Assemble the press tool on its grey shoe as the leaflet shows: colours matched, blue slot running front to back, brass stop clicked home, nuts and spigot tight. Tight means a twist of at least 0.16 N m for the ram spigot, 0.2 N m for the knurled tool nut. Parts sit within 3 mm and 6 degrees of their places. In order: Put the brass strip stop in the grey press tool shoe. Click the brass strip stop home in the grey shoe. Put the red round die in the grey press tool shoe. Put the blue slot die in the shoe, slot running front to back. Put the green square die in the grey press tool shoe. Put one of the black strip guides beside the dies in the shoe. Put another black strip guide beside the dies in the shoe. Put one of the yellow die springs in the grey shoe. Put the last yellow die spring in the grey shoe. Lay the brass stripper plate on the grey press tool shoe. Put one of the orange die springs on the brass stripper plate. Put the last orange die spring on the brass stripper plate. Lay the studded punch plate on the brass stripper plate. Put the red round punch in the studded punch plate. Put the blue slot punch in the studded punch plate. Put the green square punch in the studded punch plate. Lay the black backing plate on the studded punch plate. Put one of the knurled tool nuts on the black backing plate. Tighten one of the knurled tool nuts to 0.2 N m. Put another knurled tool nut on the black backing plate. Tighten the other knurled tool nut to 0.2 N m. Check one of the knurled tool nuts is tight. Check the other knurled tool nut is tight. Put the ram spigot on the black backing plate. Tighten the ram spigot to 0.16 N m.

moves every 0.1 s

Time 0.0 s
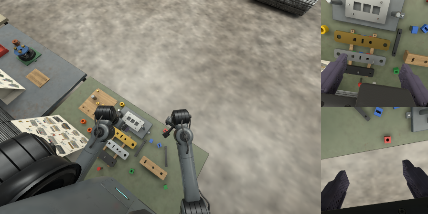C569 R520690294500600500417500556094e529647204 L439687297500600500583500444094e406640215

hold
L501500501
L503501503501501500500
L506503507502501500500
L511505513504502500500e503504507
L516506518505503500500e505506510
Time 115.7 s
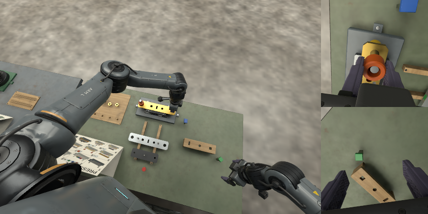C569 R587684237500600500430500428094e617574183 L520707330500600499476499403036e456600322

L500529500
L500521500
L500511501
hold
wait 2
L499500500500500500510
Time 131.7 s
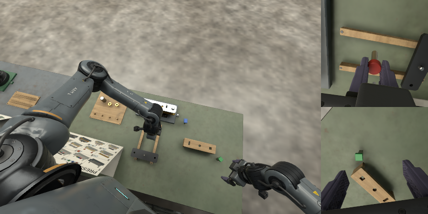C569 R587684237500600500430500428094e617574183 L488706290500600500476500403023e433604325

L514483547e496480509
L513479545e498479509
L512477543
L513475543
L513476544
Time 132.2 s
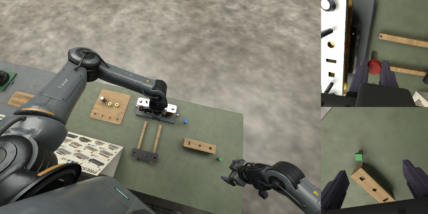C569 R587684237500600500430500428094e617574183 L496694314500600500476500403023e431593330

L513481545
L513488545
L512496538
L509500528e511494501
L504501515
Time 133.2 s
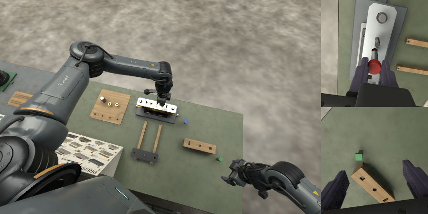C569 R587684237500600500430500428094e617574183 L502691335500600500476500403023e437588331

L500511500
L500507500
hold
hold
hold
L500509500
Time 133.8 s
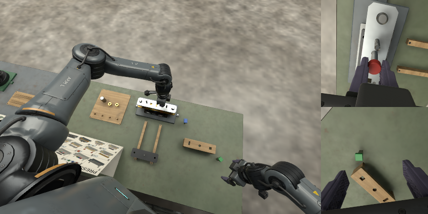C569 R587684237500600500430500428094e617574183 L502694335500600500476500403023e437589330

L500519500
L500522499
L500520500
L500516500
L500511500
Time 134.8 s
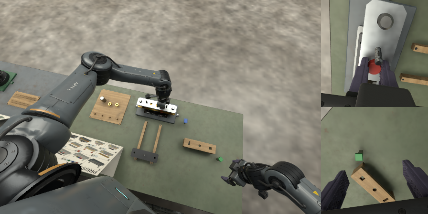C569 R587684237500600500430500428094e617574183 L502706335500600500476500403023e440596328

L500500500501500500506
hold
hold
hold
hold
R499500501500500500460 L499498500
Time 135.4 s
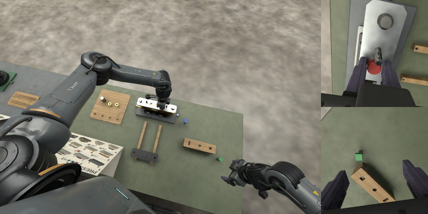C569 R587684237500600500430500428094e617574183 L502706335500600501476501403029e440596328

R492503507500498500460 L499487501
R484507514500497500460 L498477506499500500540
R477514521500496500500 L491481524499500500540
R475521524500494500465 L483492540500500500540
R474526523500494500500 L480497547500500500540e494490503
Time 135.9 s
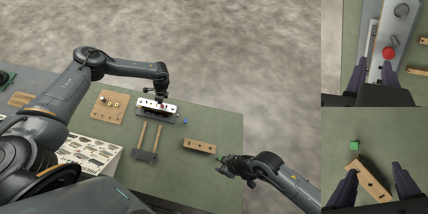C569 R578691245500600500435500424053e615579196 L498699344500600500476500403029e436591330

R477527520500494500500 L481496546500500500540
R483523515500495500500 L485495538500500500531
R489517509500497500500e491510519 L488497527
R494509504 L494499514
hold
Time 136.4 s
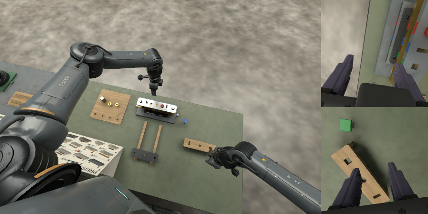C569 R569701252500600500441500419046e609587209 L490697362500600500476500403072e436589331

R501500500 L501500500
L500500500500500500500
hold
hold
hold
B501500501
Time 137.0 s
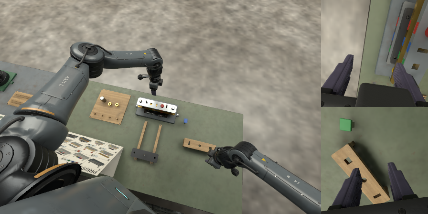C569 R569701252500600500441500419046e609587209 L490697362500600500476500403072e436588331

B503500507
B506499520
B510499535
B514499548
B517499558
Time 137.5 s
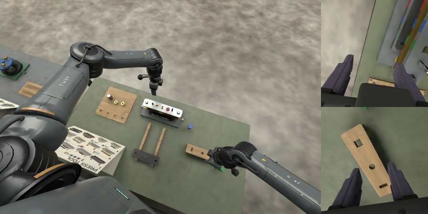C569 R569701252500600500441500419046e609587205 L490697362500600500476500403072e438588331

B519499566
B520500570
B521500572
B520499570
B518499565
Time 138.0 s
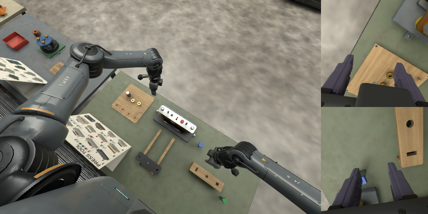C569 R569701253500600500441500419046e609587209 L490697362500600500476500403072e436588331

B516499556
B513499545
B510499533
B506500520
hold
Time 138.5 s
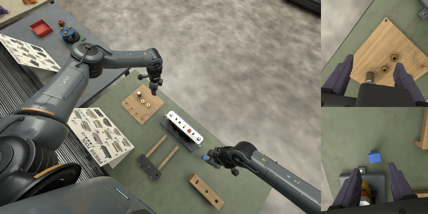C569 R569701253500600500441500419046e609587208 L490697362500600500476500403072e436588331

hold
hold
hold
hold
hold
hold
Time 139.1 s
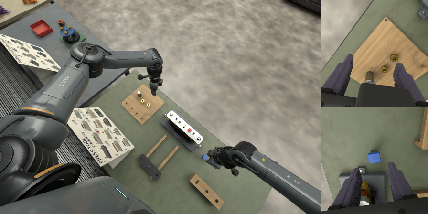C569 R569701252500600500441500419046e609587209 L490697362500600500476500403072e436588331

R500514500
R499528501
R498536501500499500500
R499537501
R500531500
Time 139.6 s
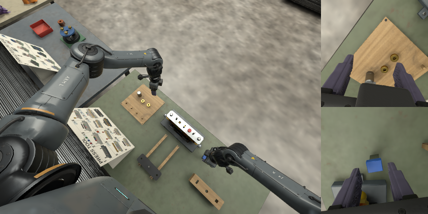C569 R569714253500600500442500419046e605596211 L490697362500600500476500403072e436588331

R500521500e493511506
R500510500
hold
R500500500
R500500500500500500460
R500500500500500500460
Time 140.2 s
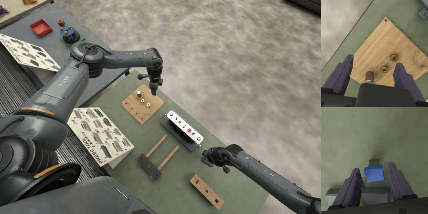C569 R569721253500600500442500419046e604598213 L490697362500600500476500403072e436588331

R500500500500500500460
hold
hold
R500500500500500500468
hold
hold
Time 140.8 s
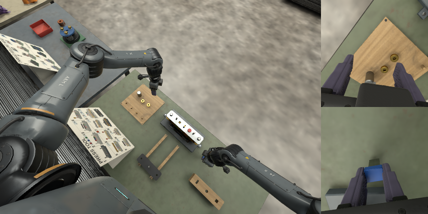C569 R569721253500600500442500419029e604598213 L490697362500600500476500403072e436588331

R495486502500501500500
R488472504
R477468510500502500500
R465470516500503500500e492492522
R460471523500503500500
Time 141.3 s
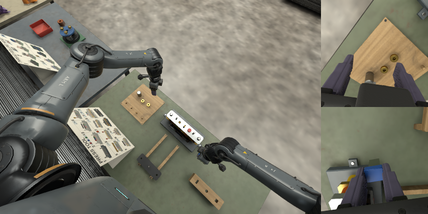C569 R557707258500600500439500421029e603594217 L490697362500600500476500403072e436588331

R462472527499503500500
R467470529499503500500
R471469532500503500500
R476471537500503500500e479486532
R480476543500503500500
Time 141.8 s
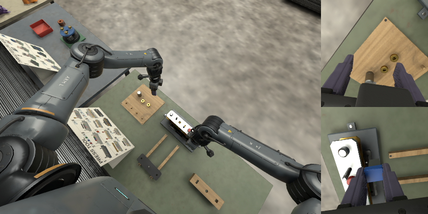C569 R541692276500600500434500425029e593590234 L490697362500600500476500403072e436589331

R485483548500503500500
R490490548500503500500
R495498544501502500500
R499505535501502500500
R500505519
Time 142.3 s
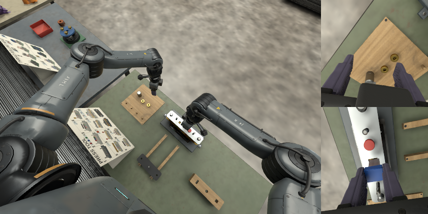C569 R537690299500600500431500428029e579588247 L490697362500600500476500403072e436589331

R500502506
hold
R500500500
R500501500
R499506500
R499511500499500500500
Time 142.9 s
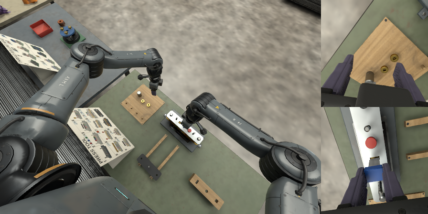C569 R537691299500600500431500428029e578589248 L490697362500600500476500403072e436588331

R499510500
R500506500
R501503500
hold
hold
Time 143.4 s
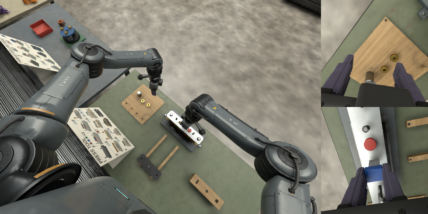C569 R537694299500600499431500428029e576591248 L490697362500600500476500403072e436589331

hold
R500509500
R500519500
R499522500
R500519500
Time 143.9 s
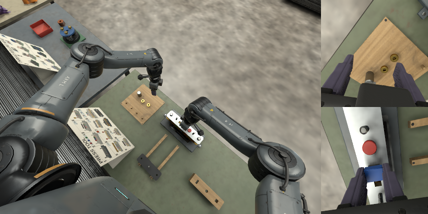C569 R537702299500600499431500428029e574595248 L490697362500600500476500403072e436588331

R500515500
R500510500
R500505500
hold
hold
R500501500500500499510
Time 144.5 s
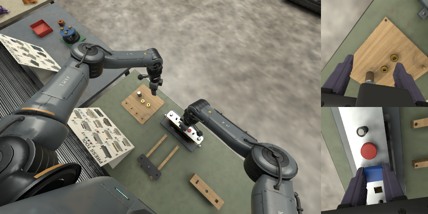C569 R537706299500600500431500428029e572598248 L490697362500600500476500403072e436588331

R500501500500500499506
hold
hold
hold
hold
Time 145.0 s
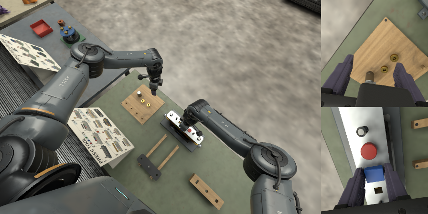C569 R537706299501600500431500428035e572598248 L490697362500600500476500403072e436589331

R500491500e504492501
R500477500500501500500e510484501
R505470490500503500505e521483494
R511472472500506500500e533486483
R516481458500507500500e539490474
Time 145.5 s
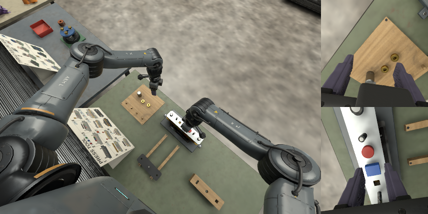C569 R539695294501600500427501431035e581591245 L490697362500600500476500403072e436588331

R518491451499507501500
R519500450499507501500
R519507450500507500500
R518512450500507500500
R518515450499507500500
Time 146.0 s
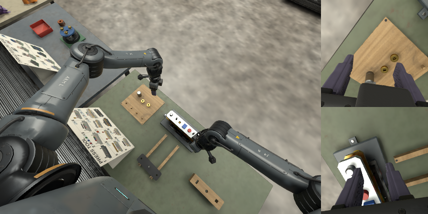C569 R549695267500600500419500442040e599592225 L490697362500600500476500403072e436588331

R519516451499506500500e521504462
R518516451500506500500e519502460
R518515451500507500500e517503457
R518516451500507500500e516502454
R519516451500507500500e513501453
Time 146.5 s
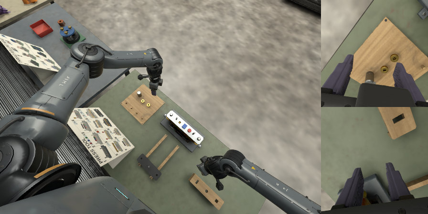C569 R559704240500600500412500453040e609594202 L490697362500600500476500403072e436589331

R519514451500507500500e511498451
R518512451500507500500e509495450
R518510450500506500500e506492449
R519507450500506500500e504488447
R519503449500507501500e499487441
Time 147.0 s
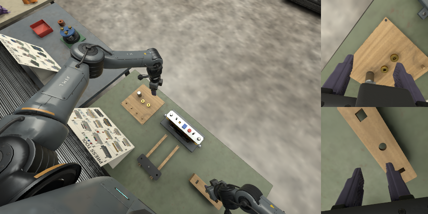C569 R569710212500600499407500464040e613591175 L490697362500600500476500403072e436589331

R519501449500507500500e495486439
R519500449500507500500
R519500450500507500500
R519500450501507500500
R517500454500506500500
